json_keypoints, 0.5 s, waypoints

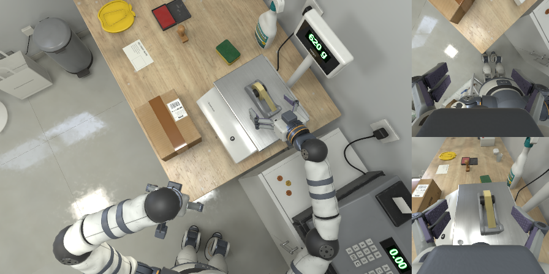R 679 -46 213, 62 58 -53, 68 -74 -1, 120. L 307 155 281, 0 0 -100, 0 -100 0, 120. Camera 364 81 1049, 18 5 -98, 27 -96 0
{"right": {"points": [604.3, -115.1, 276.9, 631.5, 5.7, 214.0, 726.1, -97.5, 212.5]}, "left": {"points": [306.8, 154.9, 401.3, 307.3, 84.9, 281.2, 307.1, 224.9, 281.3]}}

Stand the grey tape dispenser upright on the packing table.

{"right": {"points": [631.4, -97.6, 207.6, 659.5, 24.3, 147.2, 755.1, -78.0, 147.4]}, "left": {"points": [306.7, 155.1, 401.3, 307.1, 85.0, 281.3, 306.9, 225.0, 281.2]}}
